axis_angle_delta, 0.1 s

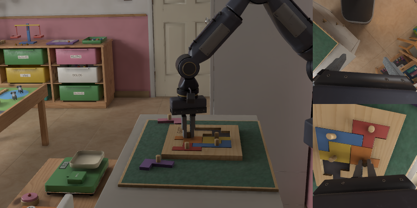R 433 -444 42, 0 0 -100, 89 -45 0, 12. L 423 138 270, 0 0 -100, 0 100 0, 110. Base. Camera 1274 641 557, -53 -80 -29, -83 56 -3

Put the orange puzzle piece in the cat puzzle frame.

right position: 0.0 0.1 0.0; gripper: 3.0
left position: 0.0 0.0 0.0; rotation: -0.48 -0.88 -0.01 0.1
base: 0.0 0.0 0.0
